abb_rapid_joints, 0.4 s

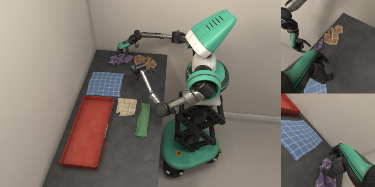R joints 54 52 -40 89 57 -57 7, 634 -290 975, 18 1 -98, 94 29 17, 28, tips 15 17 124, 15 76 126, 6 43 75, -10 40 65, -21 39 59. L joints 51 11 -49 96 51 -77 -28, 480 -91 940, 20 1 -98, -14 99 -2, 22, tips 15 -21 124, 15 -72 125, 7 -44 74, -10 -40 66, -22 -39 59. Torso joints 277. Base. Camera 272 1253 2229, 9 -67 -74, -99 -13 0
T_ROB_R: MoveAbsJ [54.3,51.8,-40.3,88.8,57.2,-57.2,7.0], vmax, fine, tool0;
T_ROB_R: g_MoveTo 28.0;
T_ROB_R: Set_thumb [15.0,16.8,124.4];
T_ROB_R: Set_index [15.2,76.3,125.6];
T_ROB_R: Set_middle [6.5,43.4,74.5];
T_ROB_R: Set_ring [-9.5,40.4,65.4];
T_ROB_R: Set_little [-21.4,38.8,59.5];
T_ROB_L: MoveAbsJ [50.8,11.5,-48.8,96.3,51.0,-76.9,-27.6], vmax, fine, tool0;
T_ROB_L: g_MoveTo 21.8;
T_ROB_L: Set_thumb [15.3,-21.4,124.2];
T_ROB_L: Set_index [15.3,-72.4,125.4];
T_ROB_L: Set_middle [6.6,-44.0,73.8];
T_ROB_L: Set_ring [-9.9,-40.3,65.6];
T_ROB_L: Set_little [-21.5,-39.4,59.1];
Set_torso [276.6];
Set_base [0.0,0.0,0.0];

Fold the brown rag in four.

T_ROB_R: MoveAbsJ [54.0,51.1,-40.1,88.3,52.2,-57.6,14.2], vmax, fine, tool0;
T_ROB_R: Set_thumb [14.9,17.1,124.3];
T_ROB_R: Set_index [15.2,76.1,125.6];
T_ROB_R: Set_middle [6.5,43.4,74.6];
T_ROB_R: Set_ring [-9.5,40.4,65.5];
T_ROB_R: Set_little [-21.2,38.8,59.5];
T_ROB_L: MoveAbsJ [52.7,2.7,-55.6,89.6,44.9,-72.3,-26.4], vmax, fine, tool0;
T_ROB_L: g_MoveTo 21.2;
T_ROB_L: Set_thumb [14.8,-22.0,124.2];
T_ROB_L: Set_index [15.3,-72.1,125.4];
T_ROB_L: Set_middle [6.5,-43.5,73.3];
T_ROB_L: Set_ring [-9.9,-40.2,65.3];
T_ROB_L: Set_little [-21.2,-39.4,58.5];
Set_base [0.1,-0.2,0.0];
